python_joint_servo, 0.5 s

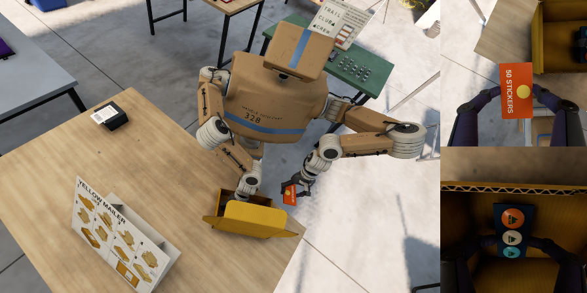R joints 99 -8 -121 74 -60 3 84, 453 -49 24, 21 0 -98, 0 100 0, 47, tips 0 -34 132, 0 29 131. L joints 126 20 -120 129 -60 3 -76, 348 184 135, 21 0 -98, 0 -100 0, 50, tips 0 39 146, 0 -28 145. Torso joints 472. Base. Camera 711 -207 952, -54 3 -84, -16 98 15
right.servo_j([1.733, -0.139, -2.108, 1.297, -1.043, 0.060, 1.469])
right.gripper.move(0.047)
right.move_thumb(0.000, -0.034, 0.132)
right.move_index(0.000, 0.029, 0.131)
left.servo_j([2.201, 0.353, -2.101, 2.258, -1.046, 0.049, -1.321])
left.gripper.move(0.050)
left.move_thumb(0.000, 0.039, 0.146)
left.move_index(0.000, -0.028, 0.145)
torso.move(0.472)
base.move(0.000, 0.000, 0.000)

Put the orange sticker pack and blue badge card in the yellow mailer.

right.servo_j([1.735, -0.134, -2.106, 1.305, -1.043, 0.057, 1.473])
right.gripper.move(0.056)
right.move_thumb(0.000, -0.040, 0.140)
right.move_index(0.000, 0.034, 0.135)
left.servo_j([2.202, 0.353, -2.101, 2.259, -1.046, 0.050, -1.321])
left.gripper.move(0.035)
left.move_thumb(0.000, 0.020, 0.142)
left.move_index(0.000, -0.004, 0.138)
